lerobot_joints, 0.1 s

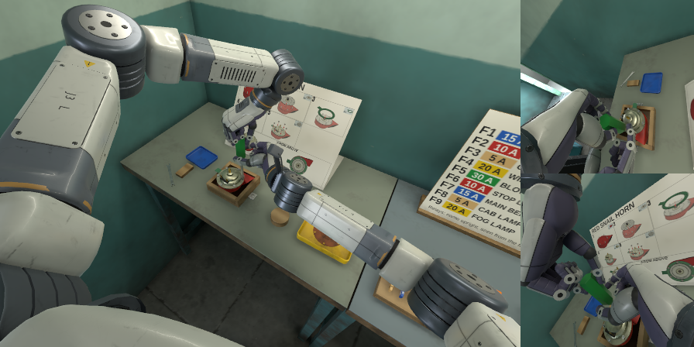R joints 53 -2 -80 73 -7 -25 141, 569 288 164, 4 95 -31, 100 -4 0, 23, tips 15 21 124, 15 73 126, 6 44 74, -10 41 65, -22 39 59. L joints 103 30 -119 77 95 -107 161, 569 293 206, 0 0 -100, 50 -87 0, 11, tips 16 -28 124, 16 -64 125, 7 -43 68, -10 -40 61, -21 -40 55. Torso joints 775. Base. Head 24 48. Camera 122 32 645, 61 27 -74, 41 -91 0
{"right_j1.pos": 52.7, "right_j2.pos": -1.5, "right_j3.pos": -79.9, "right_j4.pos": 73.0, "right_j5.pos": -7.4, "right_j6.pos": -25.4, "right_j7.pos": 140.9, "right_grip.pos": 24, "right_thumb_x.pos": 14.7, "right_thumb_y.pos": 20.7, "right_thumb_z.pos": 124.3, "right_index_x.pos": 15.1, "right_index_y.pos": 73.4, "right_index_z.pos": 125.6, "right_middle_x.pos": 6.3, "right_middle_y.pos": 43.5, "right_middle_z.pos": 74.0, "right_ring_x.pos": -10.2, "right_ring_y.pos": 40.6, "right_ring_z.pos": 64.5, "right_little_x.pos": -21.6, "right_little_y.pos": 39.1, "right_little_z.pos": 59.2, "left_j1.pos": 103.5, "left_j2.pos": 30.3, "left_j3.pos": -119.1, "left_j4.pos": 77.4, "left_j5.pos": 95.2, "left_j6.pos": -107.0, "left_j7.pos": 161.2, "left_grip.pos": 11, "left_thumb_x.pos": 15.6, "left_thumb_y.pos": -28.1, "left_thumb_z.pos": 124.2, "left_index_x.pos": 16.0, "left_index_y.pos": -64.0, "left_index_z.pos": 125.2, "left_middle_x.pos": 6.5, "left_middle_y.pos": -43.3, "left_middle_z.pos": 68.3, "left_ring_x.pos": -9.8, "left_ring_y.pos": -40.2, "left_ring_z.pos": 60.8, "left_little_x.pos": -21.0, "left_little_y.pos": -40.1, "left_little_z.pos": 54.6, "t1.pos": 775.2, "forward.pos": 0.0, "left.pos": 0.0, "turn_left.pos": 0.0, "pan.pos": 24.0, "tilt.pos": 48.0}

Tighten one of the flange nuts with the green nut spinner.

{"right_j1.pos": 52.6, "right_j2.pos": -1.5, "right_j3.pos": -79.9, "right_j4.pos": 73.0, "right_j5.pos": -7.4, "right_j6.pos": -25.4, "right_j7.pos": 140.9, "right_grip.pos": 24, "right_thumb_x.pos": 14.8, "right_thumb_y.pos": 20.6, "right_thumb_z.pos": 124.3, "right_index_x.pos": 15.0, "right_index_y.pos": 73.0, "right_index_z.pos": 125.6, "right_middle_x.pos": 6.6, "right_middle_y.pos": 43.9, "right_middle_z.pos": 74.0, "right_ring_x.pos": -10.3, "right_ring_y.pos": 40.7, "right_ring_z.pos": 65.8, "right_little_x.pos": -21.3, "right_little_y.pos": 39.1, "right_little_z.pos": 59.3, "left_j1.pos": 104.2, "left_j2.pos": 31.1, "left_j3.pos": -119.3, "left_j4.pos": 80.3, "left_j5.pos": 92.6, "left_j6.pos": -105.8, "left_j7.pos": 157.9, "left_grip.pos": 0, "left_thumb_x.pos": 16.6, "left_thumb_y.pos": -40.2, "left_thumb_z.pos": 121.3, "left_index_x.pos": 17.6, "left_index_y.pos": -51.3, "left_index_z.pos": 121.4, "left_middle_x.pos": 6.5, "left_middle_y.pos": -43.3, "left_middle_z.pos": 66.2, "left_ring_x.pos": -9.8, "left_ring_y.pos": -40.2, "left_ring_z.pos": 58.5, "left_little_x.pos": -20.9, "left_little_y.pos": -40.2, "left_little_z.pos": 53.1, "t1.pos": 775.3, "forward.pos": 0.0, "left.pos": 0.0, "turn_left.pos": 0.0, "pan.pos": 23.9, "tilt.pos": 48.0}
